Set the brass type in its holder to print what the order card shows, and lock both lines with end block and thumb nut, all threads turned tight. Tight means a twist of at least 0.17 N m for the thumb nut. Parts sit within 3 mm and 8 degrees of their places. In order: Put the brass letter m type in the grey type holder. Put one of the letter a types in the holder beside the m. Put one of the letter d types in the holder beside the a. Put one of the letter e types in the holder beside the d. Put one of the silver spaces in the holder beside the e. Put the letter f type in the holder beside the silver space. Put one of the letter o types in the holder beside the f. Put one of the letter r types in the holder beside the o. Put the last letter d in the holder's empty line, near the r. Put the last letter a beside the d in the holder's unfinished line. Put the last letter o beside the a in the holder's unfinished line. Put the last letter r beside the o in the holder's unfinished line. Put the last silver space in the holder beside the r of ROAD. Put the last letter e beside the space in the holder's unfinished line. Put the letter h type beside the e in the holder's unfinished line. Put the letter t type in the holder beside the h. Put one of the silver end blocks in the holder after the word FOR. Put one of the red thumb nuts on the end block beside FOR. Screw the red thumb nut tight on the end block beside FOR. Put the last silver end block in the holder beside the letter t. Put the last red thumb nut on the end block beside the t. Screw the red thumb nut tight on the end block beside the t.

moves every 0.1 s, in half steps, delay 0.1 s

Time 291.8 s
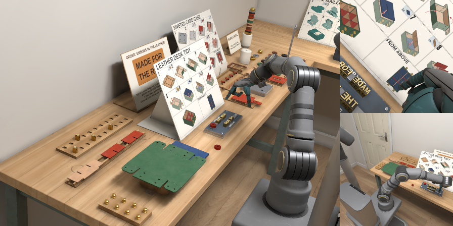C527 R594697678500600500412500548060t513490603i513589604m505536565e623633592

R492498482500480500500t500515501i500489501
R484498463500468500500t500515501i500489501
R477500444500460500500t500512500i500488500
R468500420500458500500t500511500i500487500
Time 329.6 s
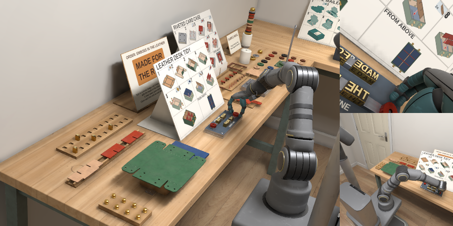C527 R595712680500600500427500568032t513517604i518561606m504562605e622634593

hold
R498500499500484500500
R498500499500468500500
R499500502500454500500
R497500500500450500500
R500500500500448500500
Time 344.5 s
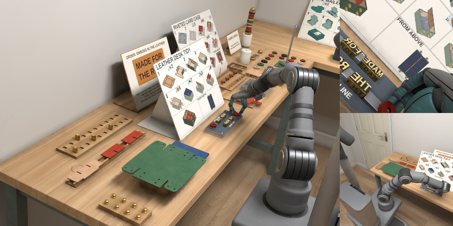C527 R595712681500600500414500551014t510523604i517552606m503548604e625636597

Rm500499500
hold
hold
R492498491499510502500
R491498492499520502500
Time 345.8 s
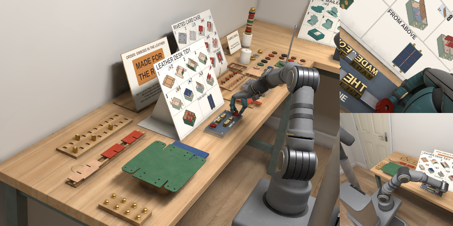C527 R596712681500600501421500562010t512525604i518552606m503543602e624635595

R491498489499516502500
hold
R489500491497504500500
hold
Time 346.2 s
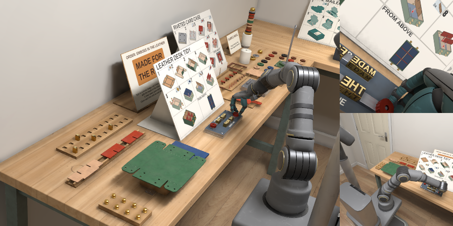C527 R596712681500600501426499568010t511525603i518552606m503543602e623634594

hold
hold
R497498497500500500500
hold
R497498497
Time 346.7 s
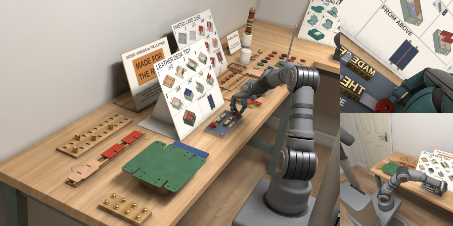C527 R596712682500600500427499568010t512525603i518552606m503543602e623634594

hold
hold
R498498499500500500500
hold
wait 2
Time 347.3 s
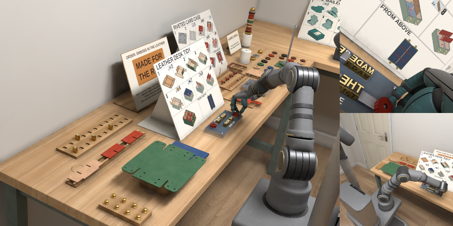C527 R596712682500600501427499568009t514526604i518552606m503542602e623634594

hold
R492498493t507514495i498485494
R488498490498500499500t501502499i500497499
R483498486t500499500i500501500m500501500
Rt501499500i501501500m500502500
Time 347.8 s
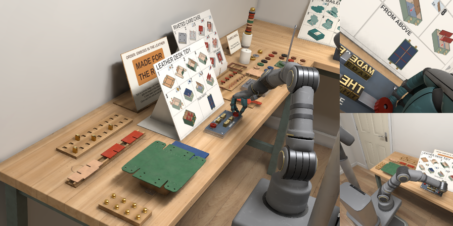C527 R596712682500600501427499568011t512524604i518553606m503542602e623634594

R488500490497498500500t503499500i500501500m500503500
Rt503499500i500502500m500503501
R490500494t503494500i500506499m500513502
R490500494t501492501i500508499m500517503
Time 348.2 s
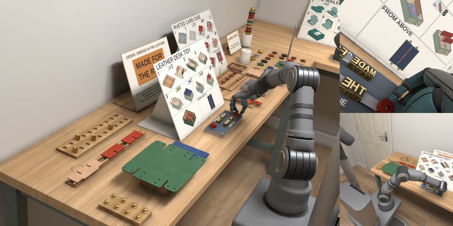C527 R596712681500600500427500569016t513522604i518556606m503544602e623634593

Rt500494500i500506499m500518503
Rt499499500i500502500m501513502
Rt499501500m500504501
Ri500499500m500499500
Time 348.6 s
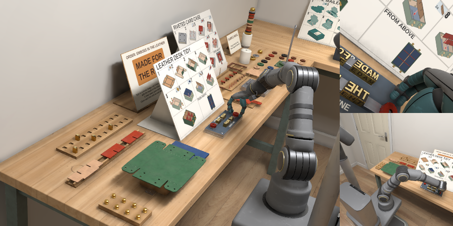C527 R594712680500600500427500568035t514516604i518563605m503564605e623634593

Rm500497500
hold
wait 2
R500490500t500495500i500505500m500505500
R500478500t500490500i500510500m500511500
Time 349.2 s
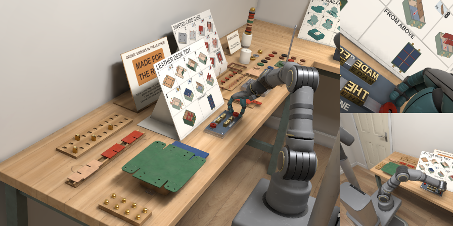C527 R595712680500600500427500568033t513517604i518562605m503562605e623634593

R500458500t500485500i500515500m500516500
R497442500t500487500i500512500
R497420500
R500402500
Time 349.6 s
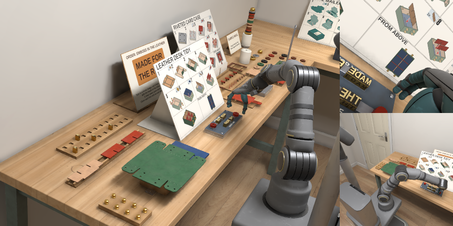C527 R594705680500600500427500568062t513502605i518577605m503577605e622633591

R504388498m500501500
R511384493
R531400482500492500500
R554422470500484500500
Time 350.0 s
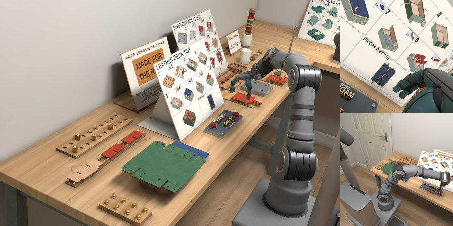C527 R595688680500600500426500568066t513500604i518578605m503578605e622631587

R568452464500476500500
R568474464500472500500
R554490470500468500500
R541498477500470500500
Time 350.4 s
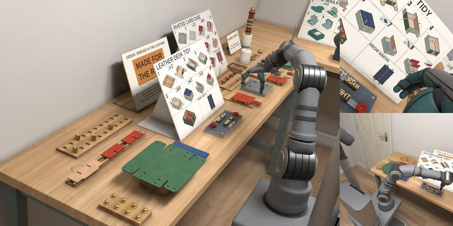C527 R606680674500600500419500558066t513500604i518578605m503578605e625629583

R525500487498478499500
hold
hold
R500500500500498500500
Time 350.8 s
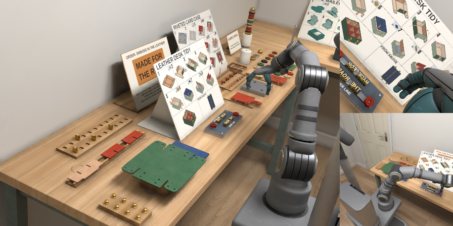C527 R610680672500600500412500548066t513500604i518578605m503578605e626629584

hold
hold
hold
hold
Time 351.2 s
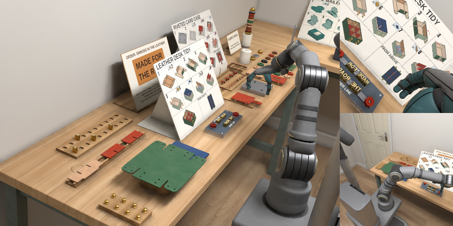C527 R610680672500600500412500548066t513500604i518578605m503578605e626629584

hold
hold
hold
hold
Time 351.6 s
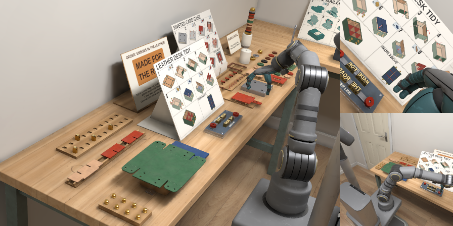C527 R610680672500600500412500548066t513500604i518578605m503578605e626629584

done
